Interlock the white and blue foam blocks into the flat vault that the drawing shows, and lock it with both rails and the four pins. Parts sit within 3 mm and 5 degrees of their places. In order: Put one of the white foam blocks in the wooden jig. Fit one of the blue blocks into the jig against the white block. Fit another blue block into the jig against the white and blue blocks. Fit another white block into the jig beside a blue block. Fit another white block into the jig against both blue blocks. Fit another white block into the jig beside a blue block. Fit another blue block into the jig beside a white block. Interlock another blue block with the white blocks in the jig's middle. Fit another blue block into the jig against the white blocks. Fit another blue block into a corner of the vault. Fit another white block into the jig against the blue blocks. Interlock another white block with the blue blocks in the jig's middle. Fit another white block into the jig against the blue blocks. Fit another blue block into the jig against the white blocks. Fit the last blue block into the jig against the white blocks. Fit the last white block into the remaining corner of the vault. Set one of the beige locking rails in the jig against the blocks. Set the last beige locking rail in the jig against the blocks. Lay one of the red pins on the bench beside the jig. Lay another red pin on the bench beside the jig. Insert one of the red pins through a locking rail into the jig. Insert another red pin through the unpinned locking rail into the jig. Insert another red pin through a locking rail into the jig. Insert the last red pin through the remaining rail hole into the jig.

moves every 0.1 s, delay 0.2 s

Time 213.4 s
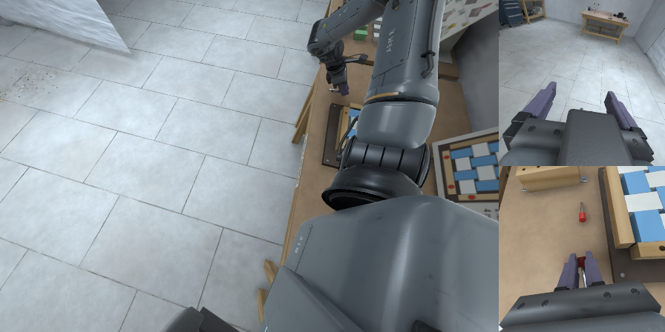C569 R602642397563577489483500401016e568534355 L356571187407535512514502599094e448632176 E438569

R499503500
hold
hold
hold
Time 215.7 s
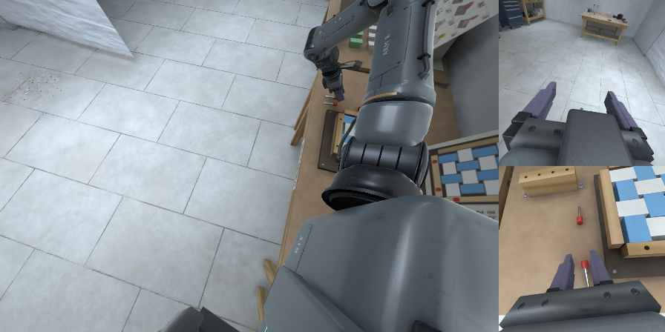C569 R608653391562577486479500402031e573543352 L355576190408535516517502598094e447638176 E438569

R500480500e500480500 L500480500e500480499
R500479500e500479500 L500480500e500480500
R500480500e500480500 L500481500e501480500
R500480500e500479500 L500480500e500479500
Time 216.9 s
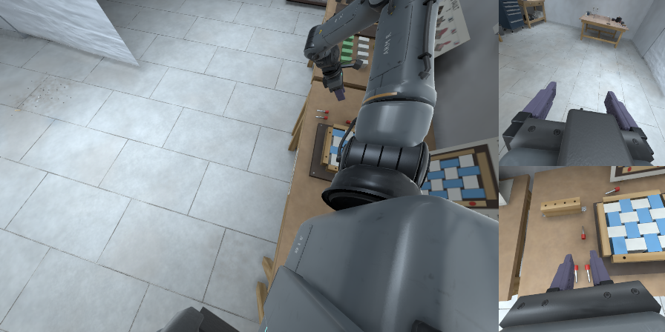C569 R608649399563577487480500402031e574539360 L358572196407535515516502599094e449634183 E438569

R500480500e500480500 L500480500e500480500
R500481500e500481500 L500481500e500481500
R500482500e500482500 L500482500e501481500
R500481500e500480500 L500480500e500480500
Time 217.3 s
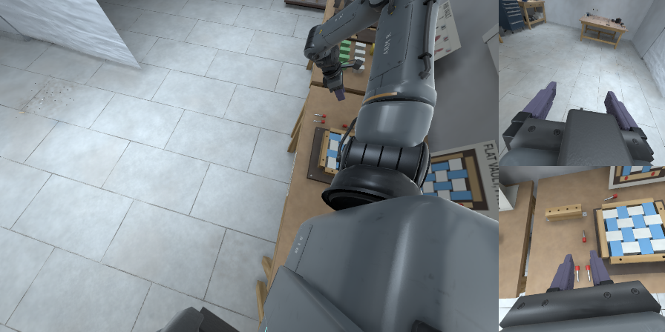C569 R607651394563577487480500402031e573543355 L357575190407535515516502599094e448637178 E438569

R500480500e500480500 L500480500e500480500
R500480500e500480500 L500481500e500481500
R500482500e500481500 L500482500e501482499
R500485500e500484501 L500484500e503483498
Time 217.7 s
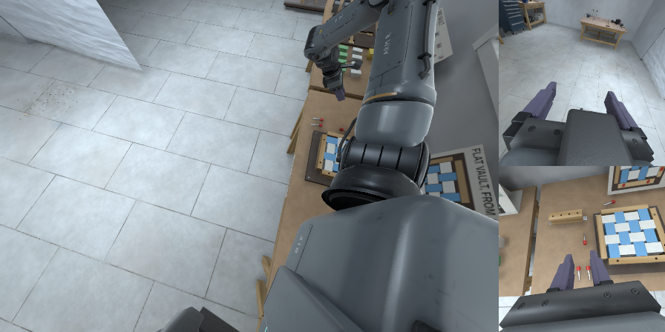C569 R604649395563577488482500402031e570541355 L357573187407535513515502599094e448636176 E438569

R500489500e501488502 L500489500e505486498
R500494500 L500494500e503492499
hold
hold
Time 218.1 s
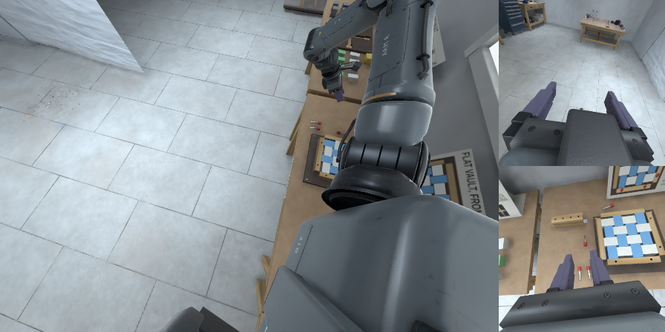C569 R606656396563577488481500402031e572547357 L358580190407535514515502599094e450641177 E438569

R500499500
hold
hold
B500500497
B500500485
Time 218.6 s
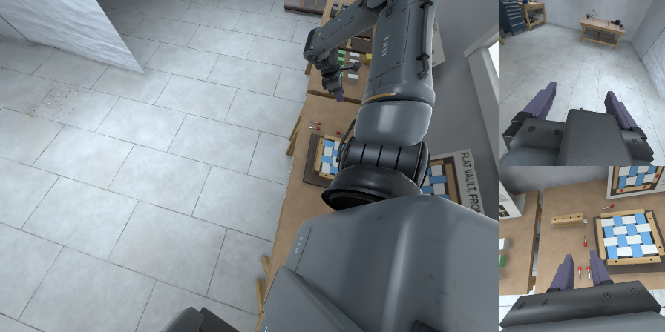C569 R606657396563577488481500402031e572547357 L358580190407535514515502599094e450641177 E438569

B500500467
B500500452
B500500445
B500500447
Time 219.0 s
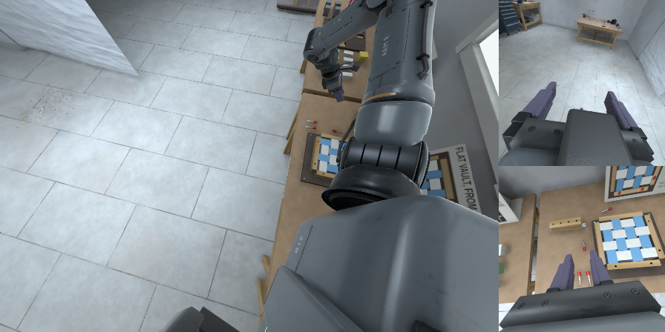C569 R610652393562577486478500402031e576543355 L357576194408535516518502598094e449637179 E438569

B500500457
B500500475
hold
hold
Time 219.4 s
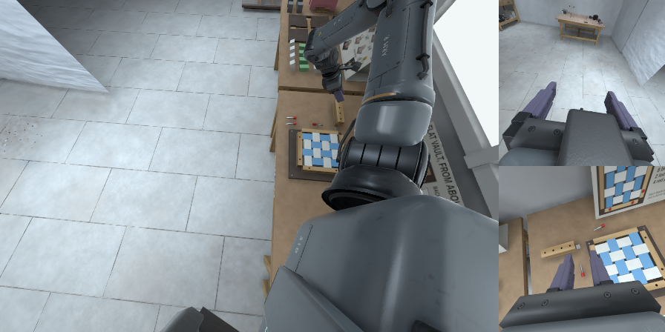C568 R609649400562577486479500402031e575539361 L358573198408535515517502599094e450633184 E438569

hold
hold
hold
hold
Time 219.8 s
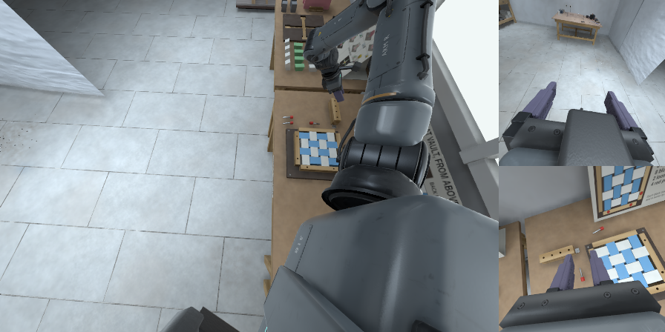C568 R607649401563577487480500402031e573539362 L358572196407535514516502599094e450633183 E438569

hold
R499501501
R496505503500498501500
R491510506501496503500e507506500
R486515510502494505500e513511500
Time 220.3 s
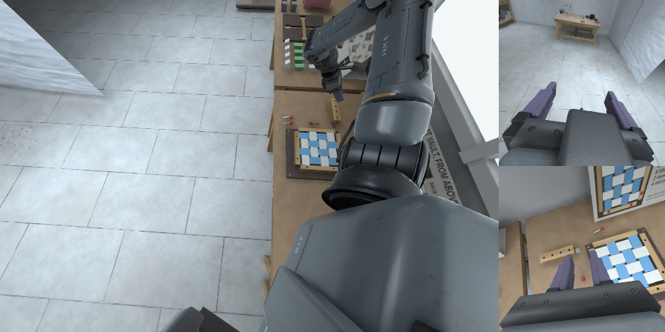C568 R607649401563577487480500402031e573539362 L358572196407535514516502599094e450633183 E438569

R482519515502492506500e514515500
R478521518503491507500e513519501
R473523520504490508500e515522500
R470523523506489509500e518526499
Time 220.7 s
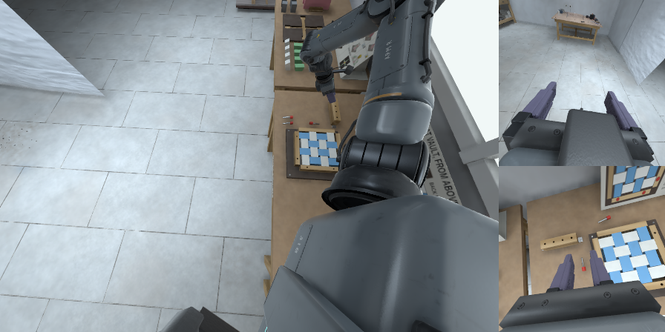C568 R600656406557582496491501400031e577544362 L358573196407535514516502599094e450633183 E438569

R468522525507490508500e518532498
R468520526508491508500e517534497
R472518525508492507500e518537494
R475515525509493506500e516540493
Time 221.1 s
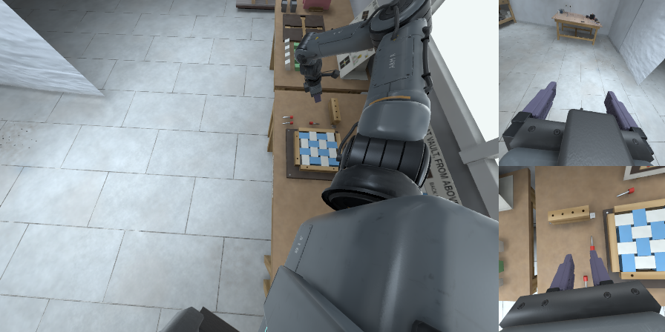C568 R586666416546588511505510401031e584556362 L358572196407535514516502599094e450633183 E438569

R481513522508496505500e513541491
R489511519507498504500e511542489
R497513513506500502500e510543486
R505514507504502500500e506545484
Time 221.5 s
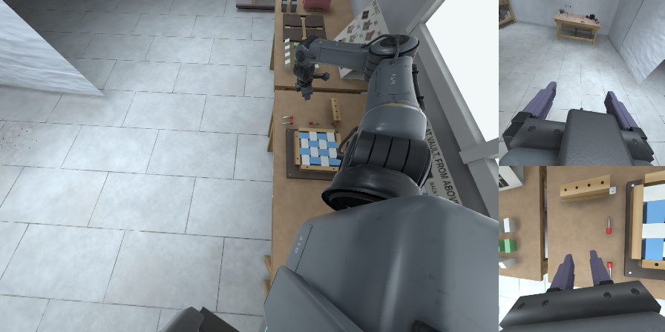C568 R577672426537590524512522403031e591574359 L358572196407535514516502599094e450633183 E438569

R508514504502503500500e502545483
R511514502500504501500e499542482
R514514499499504501500e497538482
R516515494497504501500e496534483
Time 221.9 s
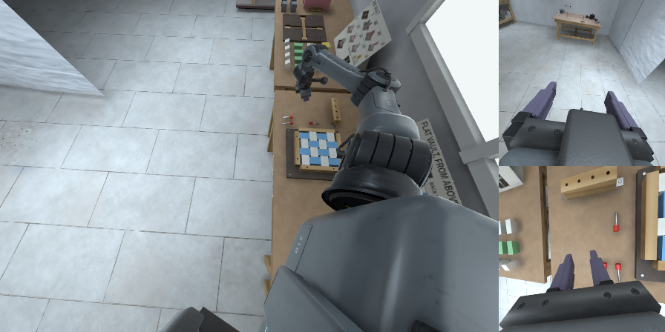C568 R579678429537589527508526404031e593593352 L358573196407535514516502599094e450633183 E438569

R517518489495505501500e495531483
R517520484493505501500e493527484
R515522479492504501500e493524485
R514522476491504502500e494521486
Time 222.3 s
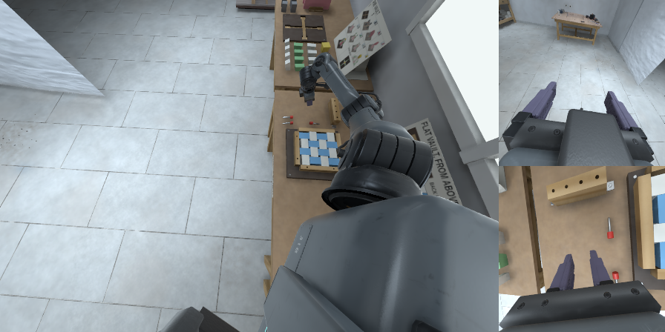C568 R587685426536591518500519402031e591609345 L358572196407535514516502599094e450633183 E438569

R511521476491503502500e494518488
R508518479492502502500e494514489
R505514483494502501500e496511491
R503510488496501501500e497507494
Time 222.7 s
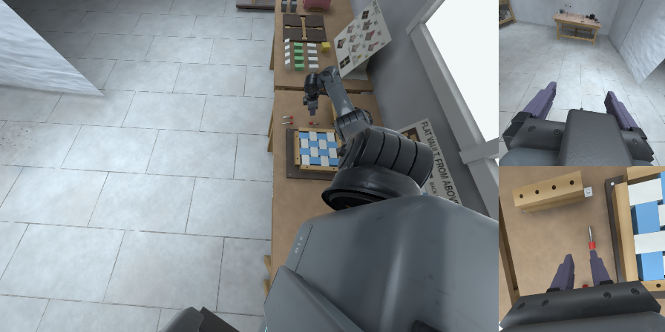C568 R592694417534594505495507400031e588618339 L358572196407535514516502599094e450633183 E438569

R502506493
hold
hold
hold
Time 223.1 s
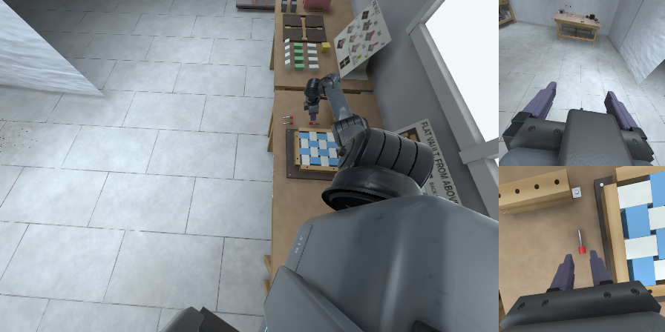C569 R598704403533595498494500400031e592627328 L362578188407535514516502599094e455639175 E438569

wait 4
R500506501499501500500
R500513501
R500521501500501500500
R501526501500502500500
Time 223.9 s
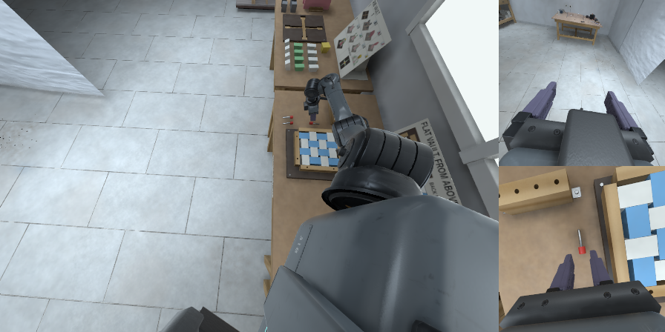C569 R598705403533594498493500400031e591626328 L362578188407535514516502599094e455638175 E438569

R502523500
R501516501
R500512500
R500509500500500500469
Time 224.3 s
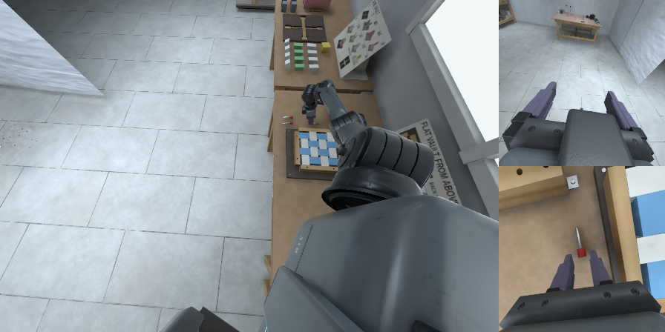C568 R594709411533594496491499400031e585620339 L358573196407535514516502599094e450633183 E438569

R500506500
R500504501
R500502500
hold
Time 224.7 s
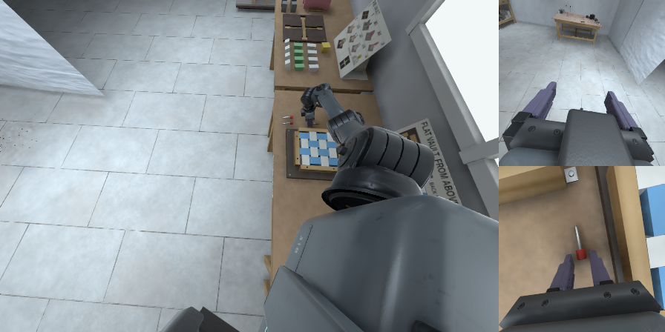C569 R599719403533594496491499400031e588625332 L362578188407535514516502599094e455639175 E438569

hold
hold
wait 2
R501492500501500501500
R500483500501501501500
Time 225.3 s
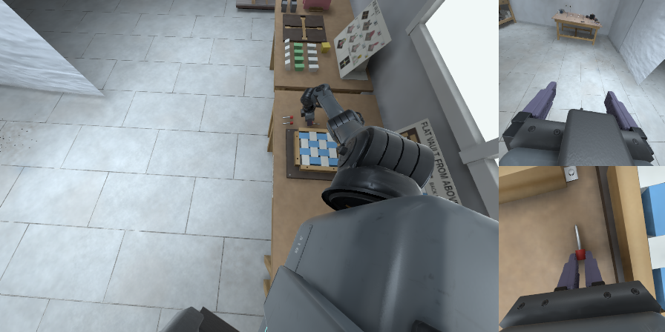C569 R599719403533594496491499400016e587625332 L362578188407535514516502599094e455639175 E438569

R499473498502502501500
R496467497504504502500
R494471494508509505500
R491479491512514508500e503523469
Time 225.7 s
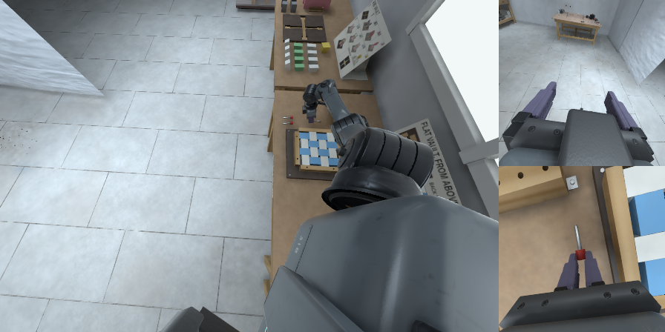C569 R598710403531595499489503401016e591626329 L362578188407535514516502599094e455639175 E438569

R488487487516518510500e501530458
R486492485519522512500
R484493485522524513500
R484492485523524513500
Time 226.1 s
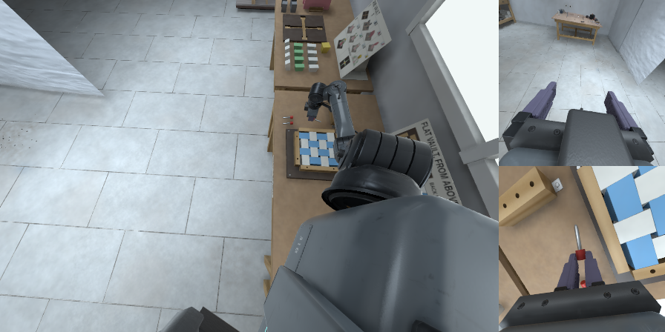C568 R589696407520597514466520408016e589630323 L358572196407535514516502599094e450633183 E438569

R484492485523524514500
R484491485523524514500
R484490486523524514500
R484490486524524514500
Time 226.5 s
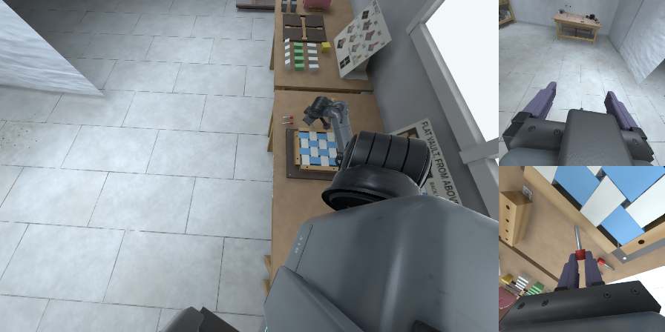C568 R583693401512592537435535433016e592639298 L358572196407535514516502599094e450633183 E438569

R485490485524524513500
R487490484523523513500e505493465
R488489484523523513500
R488489483523524513500
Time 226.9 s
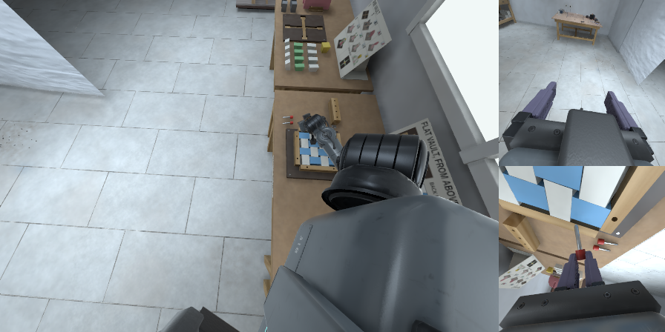C568 R576688394513575565408534480016e600636276 L358572196407535514516502599094e450633183 E438569

R489490482522524513500
R489491483521523511500
R491496486517519509500
R493501490512514506500
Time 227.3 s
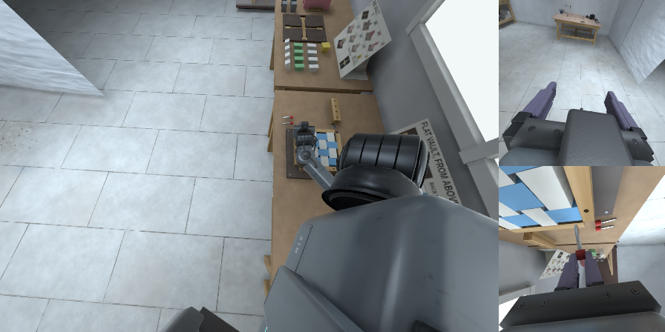C568 R571683387525554580403513522016e592638264 L358573196407535514516502599094e450633183 E438569

R496507494508508504500
R498512497504504502500
R500510499
R499505500
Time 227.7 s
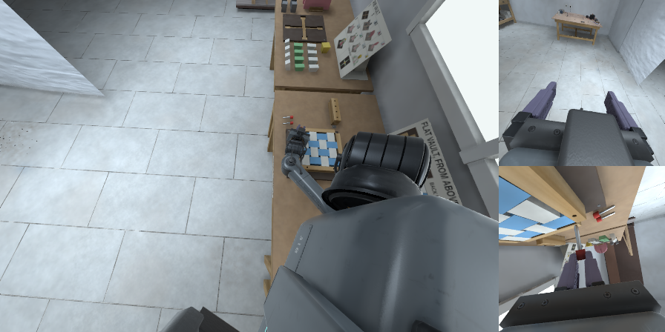C568 R569685383536544583408500540016e579642260 L358572196407535514516502599094e450633183 E438569

hold
hold
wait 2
R500502499500500501500
R500503499
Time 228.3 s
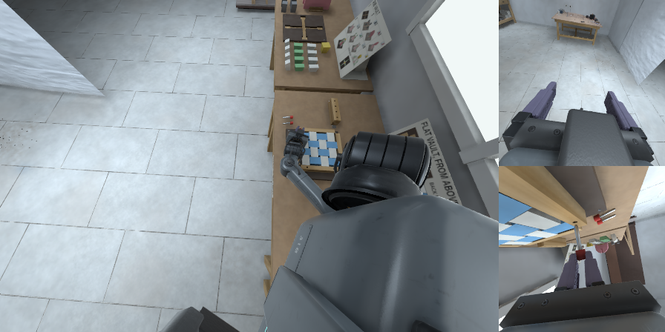C568 R568687383536543582409500540016e577643260 L358573196407535514516502599094e450633183 E438569

R500504499500501501500
R500505500
R500505500
R500505500
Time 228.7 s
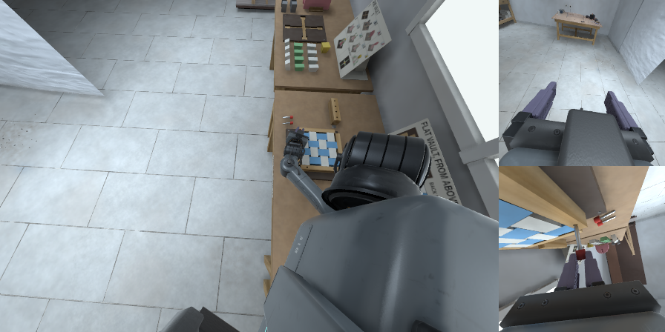C568 R568688382536544582409498541016e577643260 L358573196407535514516502599094e450633183 E438569

R500505500
R500505500
R500505500
R500506500
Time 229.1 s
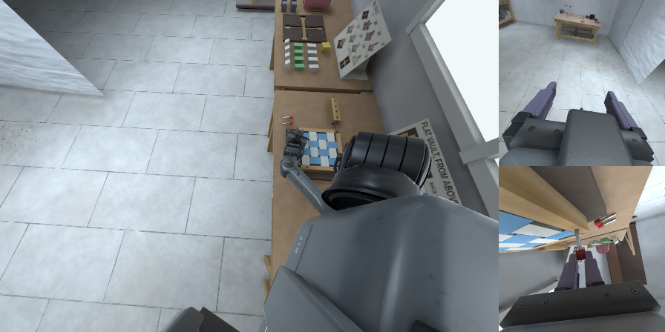C568 R568690382536544582409499541016e577643260 L358572196407535514516502599094e450633183 E438569

R499506500
R499505501
R499505501
R500505500
